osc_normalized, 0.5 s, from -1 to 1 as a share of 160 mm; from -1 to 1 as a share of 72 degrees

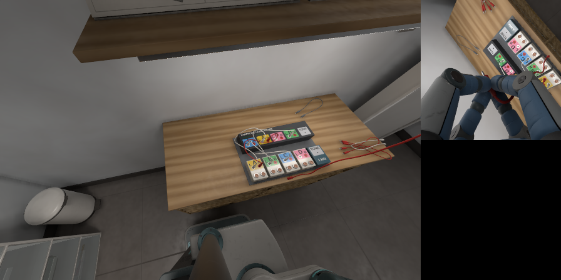R 381 300 509, 40 37 -84, -91 8 -40, 5, tips 0 -12 155, 12 0 158, 0 12 157, -11 0 158. Base. Head 78 60. Camera -48 228 695, 10 49 -87, 98 -21 0

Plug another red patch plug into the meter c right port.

[0.000, 0.000, 0.000, 0.000, 0.000, 0.000, 1.00, 0.000, 0.000, 0.000, 0.000, 0.000, 0.000, 0.000, 0.000, 0.000, 0.000, 0.000, 0.000, -0.304, 0.000, -0.003, 0.000, 0.000]
